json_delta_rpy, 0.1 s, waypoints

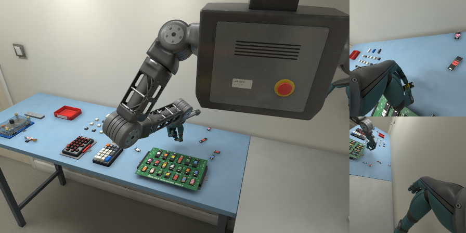R 352 -382 308, 1 0 -100, 64 77 0, 96, tips 15 -12 123, 21 106 124, 4 106 125, -13 107 122. L 263 285 51, -20 -16 -97, -73 -64 25, 4, tips 18 -33 106, 18 -60 108, 7 -43 67, -10 -41 60. Base. Camera -721 81 803, 83 19 -52, 23 -97 1

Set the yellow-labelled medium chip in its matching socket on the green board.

{"right": {"position": {"x": -0.2, "y": -0.6, "z": -0.5}, "rotation": {"roll": 0.0, "pitch": -0.1, "yaw": -0.5}}, "left": {"position": {"x": -41.6, "y": 7.4, "z": 11.4}, "rotation": {"roll": -10.2, "pitch": 10.7, "yaw": -38.7}, "grip": 0.01, "thumb": {"thumb_x": -0.1, "thumb_y": -1.2, "thumb_z": -0.9}, "index": {"index_x": -0.1, "index_y": 2.1, "index_z": -1.1}, "middle": {"middle_x": 0.0, "middle_y": 0.1, "middle_z": 0.3}, "ring": {"ring_x": 0.0, "ring_y": -0.1, "ring_z": -0.1}}, "base": {"forward": 0.0, "left": 0.1, "turn_left": 0.0}}
